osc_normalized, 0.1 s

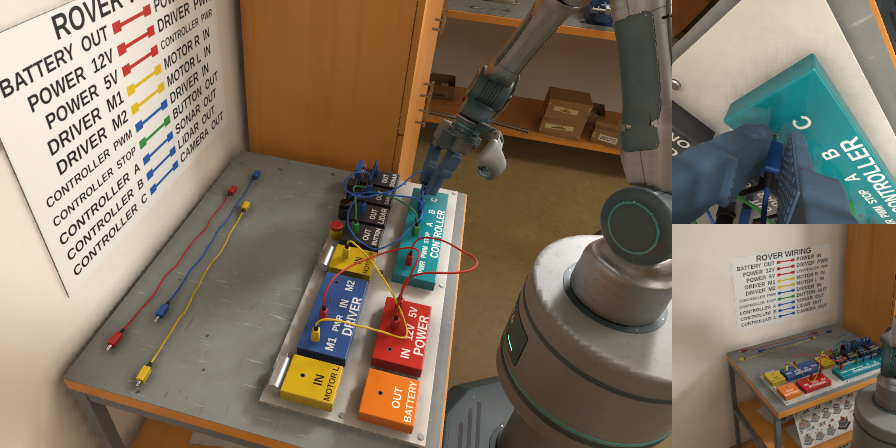R 381 -251 60, 30 33 -89, -63 78 7, 11. Base. Camera 391 710 726, 16 -75 -65, -97 -25 5

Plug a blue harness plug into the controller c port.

[-0.004, -0.005, -0.009, -0.044, 0.063, 0.002, 1.00, 0.000, 0.000, 0.000]
